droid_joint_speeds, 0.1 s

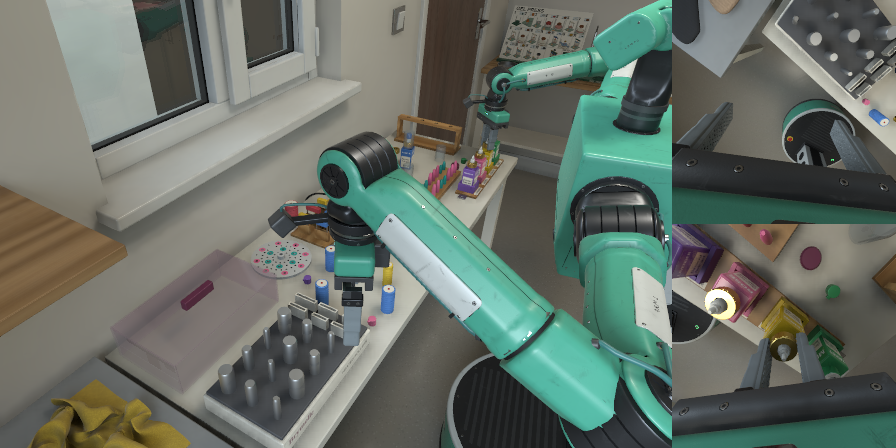R joints 51 107 -59 126 -85 77 163, 344 -522 103, 0 1 -100, 62 -78 -1, 28. L joints 165 85 -137 105 -78 115 -140, 420 554 315, 1 2 -100, 35 -94 -1, 110. Torso joints 535. Base. Camera 255 1016 783, 31 -77 -56, -93 -38 0

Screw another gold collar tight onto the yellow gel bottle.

[0.00, -0.01, 0.00, -0.02, 0.02, 0.01, -0.01, 0.61, 0.00, 0.00, 0.00, 0.00, 0.00, 0.00, 0.00, 0.00, 0.000, 0.000, 0.000, 0.00]
